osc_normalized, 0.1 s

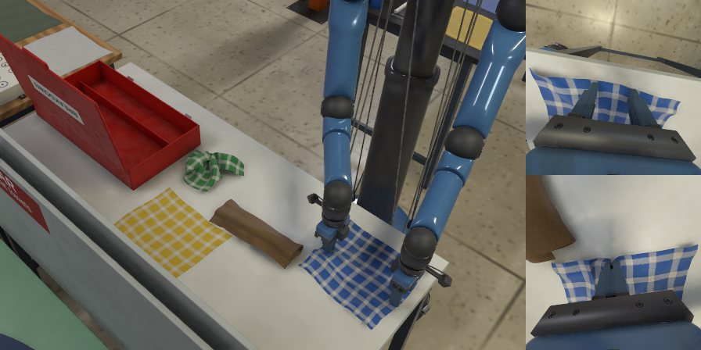R 512 -109 14, 0 0 -100, -92 40 0, 3. L 603 112 20, 1 0 -100, 91 -41 0, 54. Base. Camera 1490 -23 1305, -66 -20 -72, -31 95 3

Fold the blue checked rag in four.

[0.000, 0.000, 0.000, 0.000, 0.000, 0.000, 0.89, 0.009, -0.009, -0.008, -0.006, 0.004, 0.000, -0.16, 0.000, 0.000, 0.000]
